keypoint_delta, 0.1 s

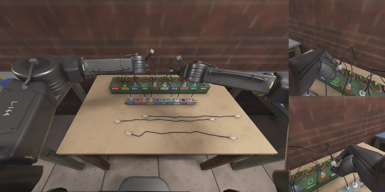R 156 328 491, -55 66 51, 67 -1 74, 4, tips 14 27 104, 14 49 106, 5 38 52, -9 36 47, -18 35 42. L 11 324 540, 56 67 49, 66 0 -75, 3, tips 13 -29 104, 13 -51 105, 6 -38 52, -8 -36 47, -18 -35 42. Base. Camera 1410, 0 73 68, 100 0 0

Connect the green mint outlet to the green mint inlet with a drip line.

R499502504503501503497501496t500511497i502490497m500500500r500500499l500500500 L499503504498500504504501497t500490496i501512496m500500500r499500500l501501501 B519504503
